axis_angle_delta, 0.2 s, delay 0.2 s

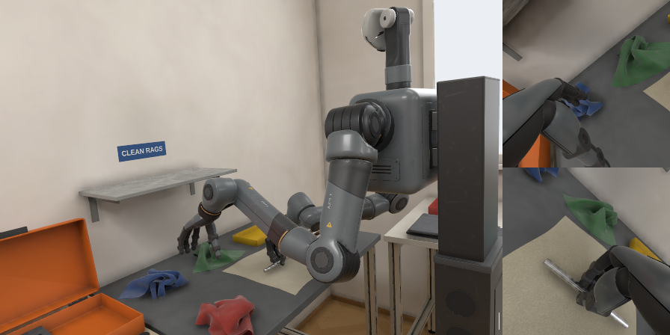R 439 74 22, -6 -2 -100, 99 10 -6, 5, tips 17 36 123, 24 57 125, 6 58 124, -13 57 121. L 505 338 133, 1 0 -100, -100 -8 -1, 96, tips 17 13 122, 29 -106 123, 6 -107 125, -18 -107 121. Base. Camera -297 927 502, 69 -71 -13, -72 -69 -8

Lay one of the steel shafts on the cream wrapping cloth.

right position: 0.0 0.0 -0.7; rotation: 0.07 -0.01 1.00 0.6; gripper: 0.0; thumb: 0.4 2.8 -1.2; index: -0.1 -1.8 -0.7; middle: 0.0 -0.8 -0.3; ring: 0.0 -0.5 -0.1
left position: 0.0 0.0 0.0
base: 0.0 0.0 0.0
